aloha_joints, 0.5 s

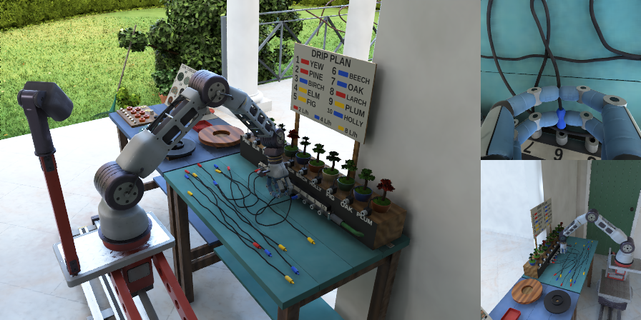R joints 89 48 90 -20 44 -73, 231 -628 30, -24 -1 -97, 97 -3 -24, 0, tips 19 -8 131, 18 5 131, -18 11 130, -18 -11 130. Torso joints 408. Base. Camera -831 299 915, 73 -50 -46, -56 -83 0
[1.557, 0.832, 1.565, -0.356, 0.765, -1.266, 0.00, 0.019, -0.008, 0.131, 0.018, 0.005, 0.131, -0.018, 0.011, 0.130, -0.018, -0.011, 0.130, 0.408, 0.000, 0.000, 0.000]

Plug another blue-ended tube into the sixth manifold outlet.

[1.558, 0.833, 1.580, -0.398, 0.692, -1.272, 0.00, 0.019, 0.008, 0.119, 0.018, -0.020, 0.111, -0.018, -0.012, 0.114, -0.018, 0.012, 0.114, 0.408, 0.000, 0.000, 0.000]
